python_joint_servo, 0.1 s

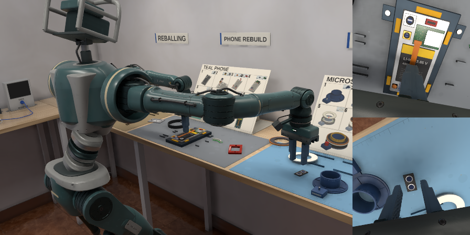R joints 81 80 -86 68 -89 85 -2, 409 -614 880, 0 1 -100, 19 98 1, 34. L joints 85 1 -93 84 -95 87 84, 412 -78 867, -1 0 -100, 0 -100 0, 0. Torso joints 348. Base. Camera -542 -1112 1380, 63 72 -31, 73 -67 -8
right.servo_j([1.422, 1.402, -1.505, 1.181, -1.552, 1.484, -0.033])
right.gripper.move(0.034)
left.servo_j([1.481, 0.023, -1.619, 1.475, -1.651, 1.516, 1.458])
left.gripper.move(0.000)
torso.move(0.348)
base.move(0.000, 0.000, 0.000)

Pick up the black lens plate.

right.servo_j([1.389, 1.372, -1.514, 1.134, -1.541, 1.446, -0.053])
left.servo_j([1.512, 0.043, -1.592, 1.504, -1.625, 1.542, 1.448])
